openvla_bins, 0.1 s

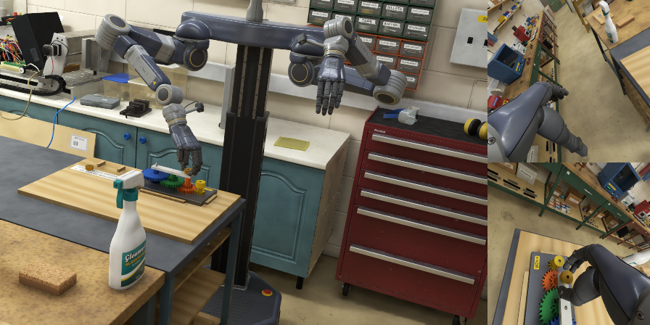R -173 20 1728, -12 93 34, 64 33 -70, 32, tips 15 23 124, 24 70 125, 6 70 125, -10 41 64, -21 39 59. L 224 -166 1604, -11 93 34, 16 -32 93, 96, tips 15 12 123, 21 -106 124, 4 -106 125, -13 -107 122, -28 -104 102. Base. Camera 724, 11 -93 -34

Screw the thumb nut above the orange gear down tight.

128 128 128 130 112 123 86 128 128 128 128 128 128 128 128 128 128 127 129 128 128 128 128 128 128 128 128 128 255 128 128 128 128 128 128 128 128 128 128 128 128 128 128 128 128 128 128
